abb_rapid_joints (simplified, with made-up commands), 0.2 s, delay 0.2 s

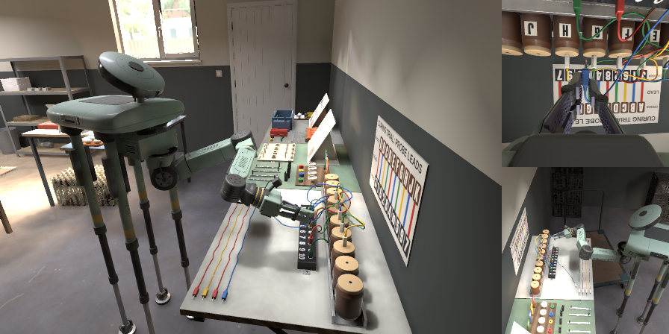R joints -44 108 90 114 -39 -92 82, 861 -12 1008, 84 40 -37, -44 90 0, 11. Torso joints 601. Base. Camera 1137 -780 1501, -49 79 -38, 86 51 -3
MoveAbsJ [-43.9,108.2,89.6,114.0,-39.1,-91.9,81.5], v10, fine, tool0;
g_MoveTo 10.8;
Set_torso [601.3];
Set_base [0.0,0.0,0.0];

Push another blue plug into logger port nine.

MoveAbsJ [-44.2,102.3,105.4,118.7,-14.9,-93.4,69.8], v400, fine, tool0;
g_MoveTo 0.0;
Set_base [-0.1,0.0,0.0];
